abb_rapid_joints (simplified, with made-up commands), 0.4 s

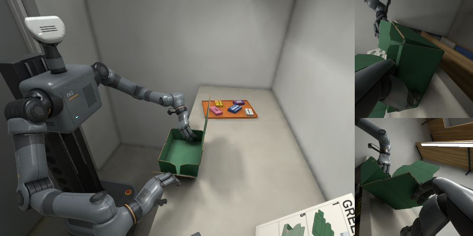R joints 10 33 15 94 104 -69 -75, 600 -282 923, 50 54 -68, 25 66 71, 60, tips 17 9 123, 27 85 125, 6 85 124, -16 85 121. L joints 30 41 -33 105 62 -53 -63, 637 98 879, 61 -4 -79, 4 100 -2, 3, tips 17 -43 122, 25 -63 124, 6 -62 124, -14 -62 120. Torso joints 622. Base. Camera 730 -674 1483, -18 83 -53, 98 20 -3
T_ROB_R: MoveAbsJ [10.3,33.1,15.1,94.3,104.4,-68.7,-75.1], v10, fine, tool0;
T_ROB_R: g_MoveTo 59.7;
T_ROB_R: Set_thumb [16.7,8.7,123.2];
T_ROB_R: Set_index [27.0,85.0,124.6];
T_ROB_R: Set_middle [5.6,84.7,124.5];
T_ROB_R: Set_ring [-16.0,84.7,120.5];
T_ROB_L: MoveAbsJ [30.0,41.2,-32.5,105.0,61.7,-52.7,-62.9], v10, fine, tool0;
T_ROB_L: g_MoveTo 3.4;
T_ROB_L: Set_thumb [16.8,-42.7,122.1];
T_ROB_L: Set_index [25.0,-62.7,123.8];
T_ROB_L: Set_middle [5.6,-62.4,123.7];
T_ROB_L: Set_ring [-14.0,-62.1,119.7];
Set_torso [622.3];
Set_base [0.0,0.0,0.0];

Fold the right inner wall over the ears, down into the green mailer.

T_ROB_R: MoveAbsJ [21.8,32.8,10.1,88.0,107.9,-79.2,-83.1], v200, fine, tool0;
T_ROB_R: g_MoveTo 62.4;
T_ROB_R: Set_thumb [16.7,7.1,123.1];
T_ROB_R: Set_index [27.1,86.2,124.5];
T_ROB_R: Set_middle [5.6,85.8,124.4];
T_ROB_R: Set_ring [-16.1,85.7,120.5];
T_ROB_L: MoveAbsJ [29.8,41.2,-32.5,105.1,61.6,-52.4,-62.9], v10, fine, tool0;
T_ROB_L: g_MoveTo 0.0;
T_ROB_L: Set_thumb [22.4,-70.1,107.9];
T_ROB_L: Set_index [24.0,-50.3,118.6];
T_ROB_L: Set_middle [5.6,-54.6,120.6];
T_ROB_L: Set_ring [-14.0,-58.0,118.4];
Set_base [-0.1,0.0,0.0];
